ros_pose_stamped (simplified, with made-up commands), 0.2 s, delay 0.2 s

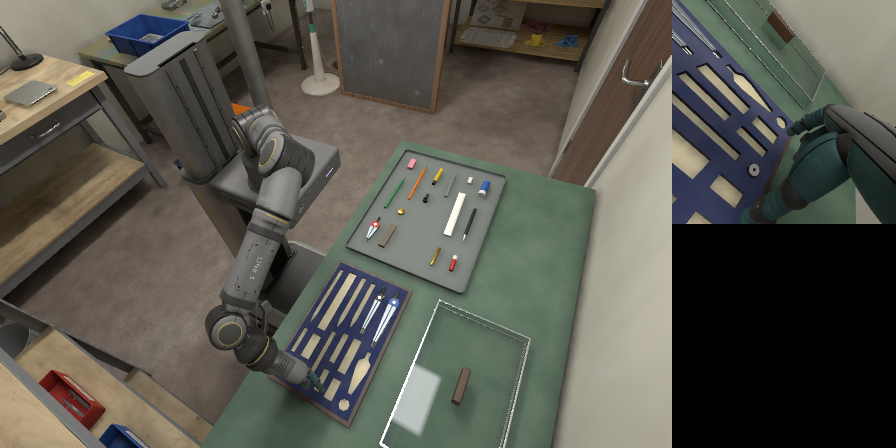R 407 -410 58, 0 0 -100, 100 0 0, 61, tips 13 -10 103, 13 89 104, 5 37 63. Base. Camera 628 -493 799, -37 49 -79, 87 49 -11
pose: {position: {x: 0.4069, y: -0.4100, z: 0.0578}, orientation: {x: -0.707, y: -0.708, z: 0.000, w: 0.001}}
gripper: {position: 0.0606}
thumb: {thumb_x: 0.0125, thumb_y: -0.0104, thumb_z: 0.1030}
index: {index_x: 0.0130, index_y: 0.0890, index_z: 0.1036}
middle: {middle_x: 0.0050, middle_y: 0.0366, middle_z: 0.0628}
base: {forward: 0.0000, left: 0.0000, turn_left: 0.000}

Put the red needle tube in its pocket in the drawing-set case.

pose: {position: {x: 0.4163, y: -0.3891, z: 0.0558}, orientation: {x: -0.705, y: -0.709, z: 0.000, w: 0.001}}
gripper: {position: 0.0376}
thumb: {thumb_x: 0.0126, thumb_y: 0.0051, thumb_z: 0.0957}
index: {index_x: 0.0128, index_y: 0.0708, index_z: 0.0928}
middle: {middle_x: 0.0051, middle_y: 0.0367, middle_z: 0.0626}
base: {forward: 0.0001, left: -0.0001, turn_left: 0.000}
